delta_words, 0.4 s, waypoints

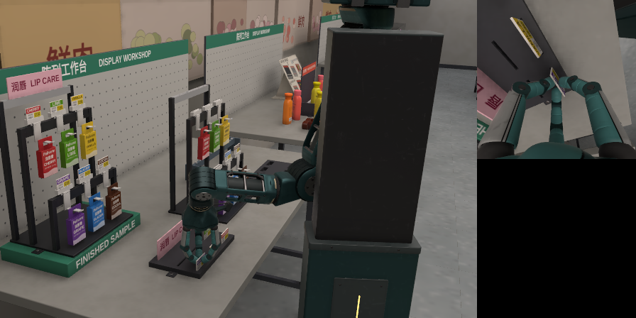R -83 659 1159, -1 100 0, 16 0 -99, 9, tips 0 -12 152, 11 7 152, -11 7 152. Base. Camera 700, 1 32 95, 100 -3 0

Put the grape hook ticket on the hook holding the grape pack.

R right 0 close 6t500501500i499500500m506496500 B500500500
